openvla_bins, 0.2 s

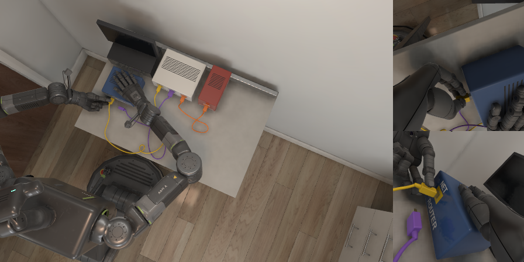R -315 -181 1392, -27 -22 94, -54 -77 -33, 29, tips 54 104 75, 27 143 97, 4 154 102, -18 145 97, -40 123 85. L -403 -140 1356, 97 9 21, 22 -12 -97, 4, tips 14 -37 123, 23 -54 124, 6 -58 125, -10 -43 56, -22 -42 51. Base. Camera 1363, 0 -15 -99

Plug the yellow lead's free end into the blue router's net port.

128 128 128 128 128 128 39 127 129 127 128 128 128 128 128 128 128 128 128 128 128 128 128 128 128 128 128 128 0 122 155 150 131 113 138 129 112 140 128 128 128 128 128 128 128 128 128
